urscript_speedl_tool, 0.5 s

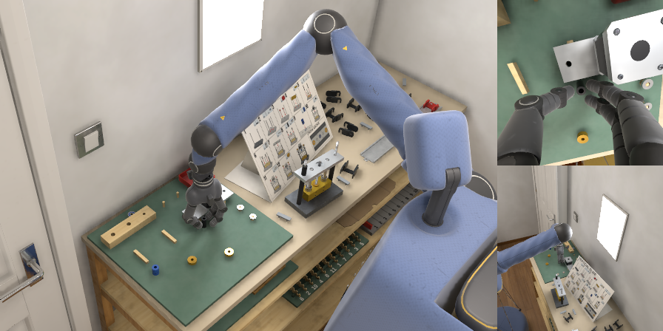R -54 1438 1282, 3 100 4, 86 -5 50, 19, tips 0 -22 177, 15 20 178, -15 20 178. Base. Camera 2334, 4 68 73, 100 -6 0

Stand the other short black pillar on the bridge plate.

speedl(in_tool([0.000, 0.000, 0.000, 0.00, 0.00, 0.00]), a=5)
rq_move(242)
set_thumb([0.000, 0.011, 0.000])
set_index([0.000, -0.009, 0.000])
set_middle([0.000, -0.008, 0.000])
set_base([0.000, 0.000, 0.000])
